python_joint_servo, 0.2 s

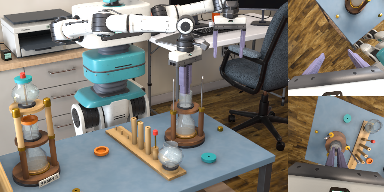R joints 105 -10 -104 46 -68 89 42, 538 61 198, 1 1 -100, 20 -98 0, 10. L joints 118 71 -98 105 -76 106 2, 400 380 258, 0 0 -100, -55 -83 0, 100. Torso joints 392. Base. Camera 1709 -756 779, -81 44 -39, 49 87 -2
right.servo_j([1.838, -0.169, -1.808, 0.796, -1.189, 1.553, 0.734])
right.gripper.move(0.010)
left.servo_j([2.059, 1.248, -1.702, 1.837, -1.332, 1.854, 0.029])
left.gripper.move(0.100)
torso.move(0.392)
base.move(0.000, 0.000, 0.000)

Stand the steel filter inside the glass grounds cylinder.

right.servo_j([1.828, -0.164, -1.813, 0.808, -1.194, 1.538, 0.739])
right.gripper.move(0.001)
left.servo_j([2.059, 1.246, -1.702, 1.836, -1.332, 1.854, 0.030])
